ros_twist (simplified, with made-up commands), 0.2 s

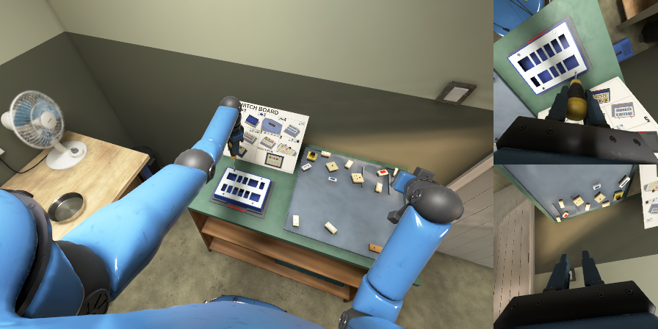R 540 -360 410, 75 -23 -62, 29 96 0, 26. L 700 204 218, -1 0 -100, 71 70 0, 30. Base. Camera 100 15 945, 58 13 -80, 21 -98 0

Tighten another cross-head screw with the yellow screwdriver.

right_twist: {linear: {x: 0.000, y: 0.000, z: 0.000}, angular: {x: 0.00, y: 0.00, z: 0.00}}
right_gripper: {position: 0.026}
left_twist: {linear: {x: -0.001, y: -0.005, z: 0.000}, angular: {x: -0.03, y: 0.04, z: -2.02}}
left_gripper: {position: 0.000}
cmd_vel: {linear: {x: 0.000, y: 0.000}, angular: {z: 0.00}}
